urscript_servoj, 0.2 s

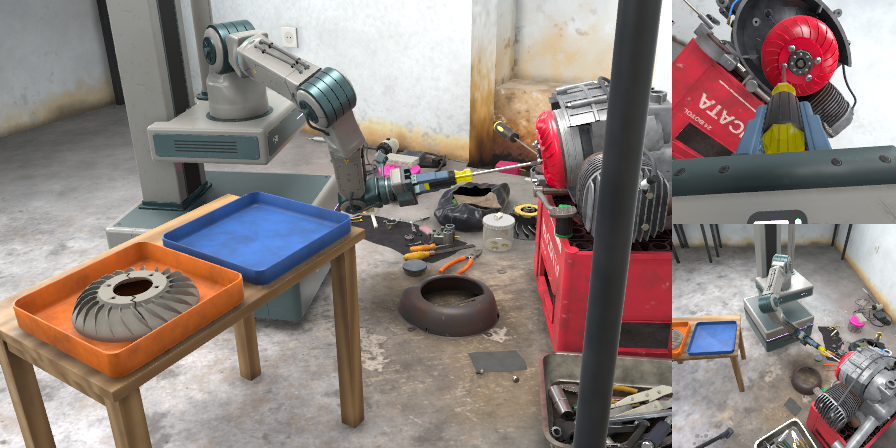R joints 41 93 25 115 -51 -100 -90, 564 -15 334, 98 13 18, -6 -63 77, 31. Torso joints 95. Base. Camera 746 -1589 952, -25 87 -42, 97 25 -6
servoj([0.7212, 1.6313, 0.4352, 2.0106, -0.8851, -1.7375, -1.5677])
rq_move(184)
set_torso([0.095])
set_base([0.000, 0.000, 0.0000])

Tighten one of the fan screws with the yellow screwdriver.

servoj([0.7237, 1.6304, 0.4383, 2.0094, -0.8839, -1.7406, -1.5639])
rq_move(206)
set_base([0.000, 0.000, -0.0001])
